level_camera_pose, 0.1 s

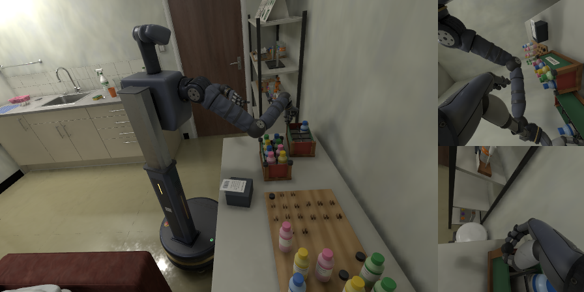R 365 654 1226, 0 100 0, 63 0 78, 21, tips 15 28 125, 24 65 125, 6 64 126, -10 43 55, -22 42 51. L 96 498 1219, 85 28 -44, 41 18 90, 96, tips 15 12 123, 21 -106 124, 4 -106 125, -13 -107 122, -28 -104 102. Base. Camera 1572, -7 54 84, 99 13 0
R591663556500600500563500578021t500500500i500500500m500500500r500500500l500500500 L524624555585528456541518590096t500500500i500500500m500500500r500500500l500500500 B500500500

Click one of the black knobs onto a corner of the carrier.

R591664556500600500563500578027t500497500i500504500m500504500
